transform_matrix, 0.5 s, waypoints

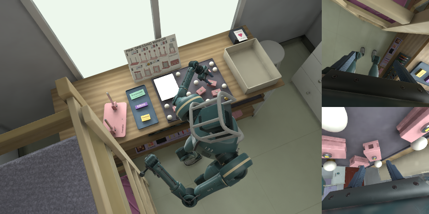R -329 -438 80, -45 55 -70, -77 -63 0, 60. L 411 -66 223, 0 0 -100, 0 -100 0, 110. Base. Camera 452 250 1800, -17 -37 -91, -84 53 -6
right matrix: 0.446 -0.774 -0.450 -0.329 -0.545 -0.633 0.549 -0.438 -0.710 0.001 -0.704 0.080; gripper: 0.060
left matrix: 1.000 0.000 0.000 0.411 0.000 -1.000 0.000 -0.066 0.000 0.000 -1.000 0.223; gripper: 0.110
base: 0.000 0.000 0.000

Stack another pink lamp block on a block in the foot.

right matrix: 0.447 -0.769 -0.457 -0.341 -0.543 -0.639 0.545 -0.426 -0.711 0.004 -0.703 0.035
